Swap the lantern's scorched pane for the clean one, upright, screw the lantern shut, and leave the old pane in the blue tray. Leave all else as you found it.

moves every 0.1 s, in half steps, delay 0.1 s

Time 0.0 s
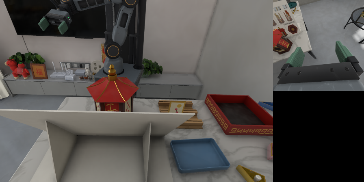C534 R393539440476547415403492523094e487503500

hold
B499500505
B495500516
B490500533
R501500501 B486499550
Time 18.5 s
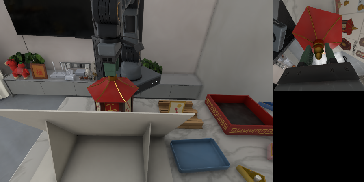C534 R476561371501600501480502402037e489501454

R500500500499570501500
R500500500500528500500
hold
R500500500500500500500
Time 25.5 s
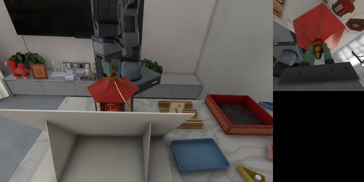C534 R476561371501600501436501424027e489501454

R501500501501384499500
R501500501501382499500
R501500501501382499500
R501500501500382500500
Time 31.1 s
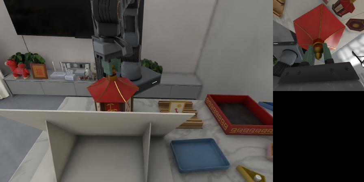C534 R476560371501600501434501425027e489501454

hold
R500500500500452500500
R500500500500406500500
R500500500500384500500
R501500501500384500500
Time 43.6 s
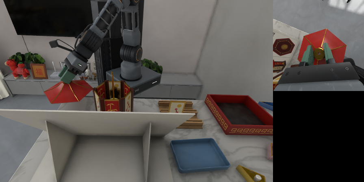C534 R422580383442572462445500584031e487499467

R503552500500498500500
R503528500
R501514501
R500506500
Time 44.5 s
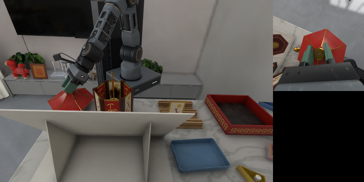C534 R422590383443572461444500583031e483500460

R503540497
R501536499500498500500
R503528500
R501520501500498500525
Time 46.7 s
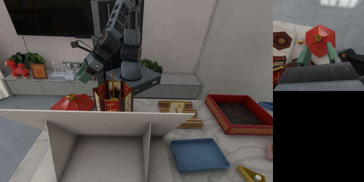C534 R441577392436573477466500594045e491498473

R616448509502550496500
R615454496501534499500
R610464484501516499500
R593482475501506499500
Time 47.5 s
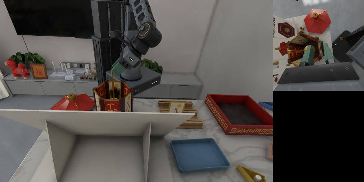C534 R477569388433574498496499600030e494499465

hold
hold
hold
R492518500499500501500
R486534499
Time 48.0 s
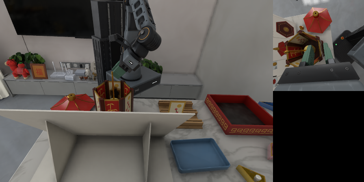C534 R476570388433574498496499600030e494499465

R482542498
R483540499500500500470
R487532501
R492520500
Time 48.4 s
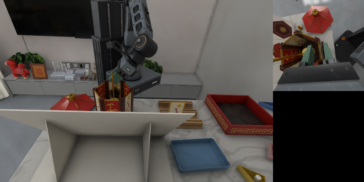C534 R473579388433574498496500600030e494499461

R497510500
hold
R500500500
hold
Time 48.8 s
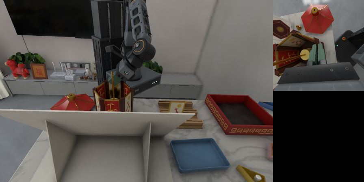C534 R472581387433574497496500600004e494499460

hold
R500500500
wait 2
R500484500
R500466500
R500444500
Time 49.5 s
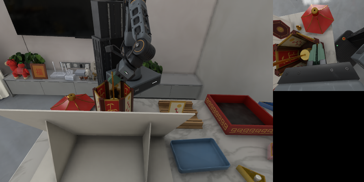C534 R472580387433574497496500600003e494499461

R500430500
R501422501
R500422503
R499422501
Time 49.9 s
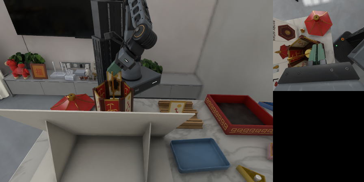C534 R472567387433574497496500600003e493498467

R500422500
R501422499
R506426497
R525438489501496501500
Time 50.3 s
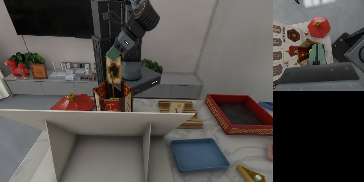C534 R472550388433574497496500600003e493498471

R551454476501490504500
R580474455505478509500
R598488438512466513500
R607502428516454518500
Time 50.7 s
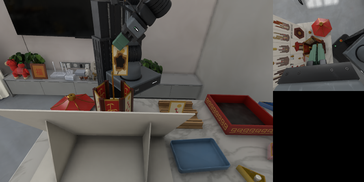C534 R482540383431572493488498599003e494498468

R607510422517446519500
R607516422519442521500
R606520420519440524500
R607524422519440524500
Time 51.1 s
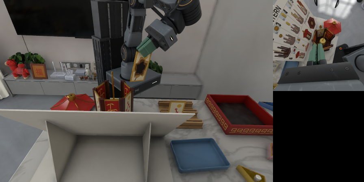C534 R504541367427564476456482588003e502501455

R609528423519440521500
R611532426519440521500
R611538429519440521500
R611544432519438524500
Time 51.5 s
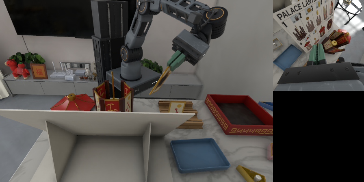C534 R527547352432558455429462559003e513508444

R609552436519438524500
R602566440519440521500
R591580442517444519500
R565594444515454516500
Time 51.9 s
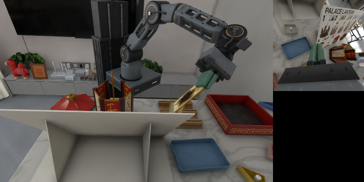C534 R549557339446556437420444519003e523516436

R541600447511466512500
R514588455505478506500
R497564467503488503500
R492534483
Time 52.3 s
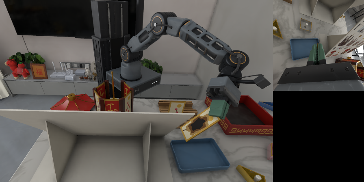C534 R559576328458556429423436495003e529526428

hold
hold
hold
R492518488496504498500
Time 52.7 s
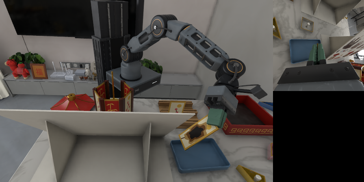C534 R558580326459557429424436493003e529528426

R483536478494506497500
R482548474494506497500
R486544478496504498500
R491536487
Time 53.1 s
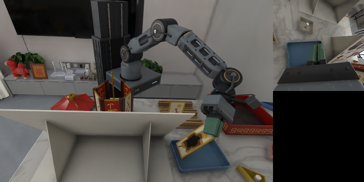C534 R555589322457555428422437498003e530533422

R495524491499500501540
R497510497500500500540
R499504499500500500540
R500500500500500500540
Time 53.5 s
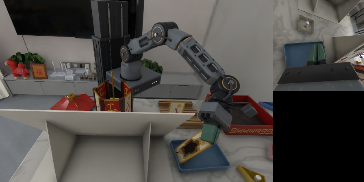C534 R554592320457555428422437498003e530534421

R500500500500500500540
R500500500500500500534
hold
R500500500
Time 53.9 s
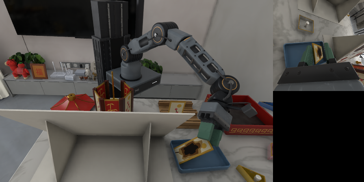C534 R554592320457554428423437499043e530534421

hold
hold
R501502501
R504510502500500497500
R510520502500500494500
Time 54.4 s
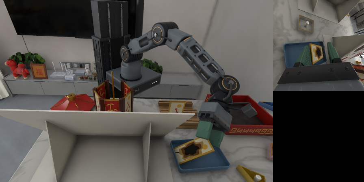C534 R554592321457555428422437499051e530534421

R510526502
R511526503502500496500
R510526502500500494500
R510524502500500494500
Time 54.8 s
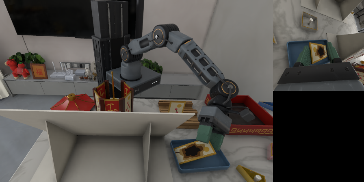C534 R557598321459557428420440498051e531537420

R508524500500500494500
R508522500500500494500
R508522500500500494500
R508522500500500492500
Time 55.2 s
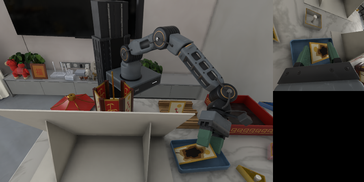C534 R558602321461558429418443498051e532538420

R506520500500500492500
R503518500502500493500
R506514500500500494500
R508508500
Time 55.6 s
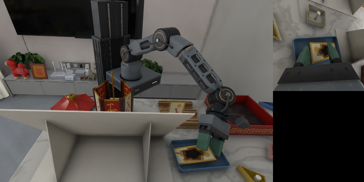C534 R559606321464561429415448498051e532540419

R513502502
R513498502
R513498502
R511498501
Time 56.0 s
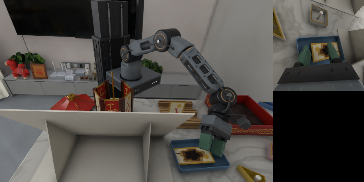C534 R562607322465561429414448498050e533541419

hold
R503500500
hold
hold
R503486506
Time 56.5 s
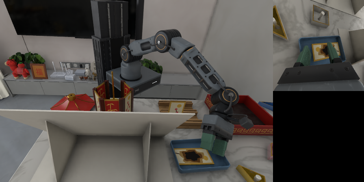C534 R563607322465561429414448498050e534541419

R506470513
R509446522499494499500
R507428529497484497480
R498412534493460493500
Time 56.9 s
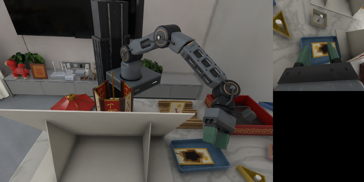C534 R564599325467560427414449496050e533537422

R488410538491436487500
R475416541491422481500
R469428544497420479500
R471450540501436483500
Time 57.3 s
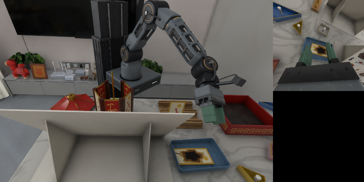C534 R562581333509557418419456460038e519515435

R476464530502452487500
R480474523505462490500
R478474523506464492500
R467470532509454492500
